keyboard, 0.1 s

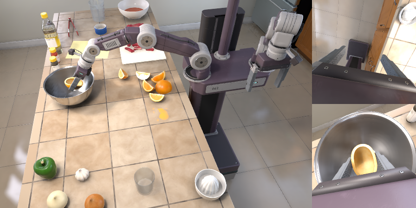R -443 862 994, -57 82 -4, -7 0 100, 68. L 416 644 727, 0 100 0, -98 0 -20, 110. Camera 963, 0 72 70, 100 0 0

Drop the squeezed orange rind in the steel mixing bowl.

R> d1 f1 x1
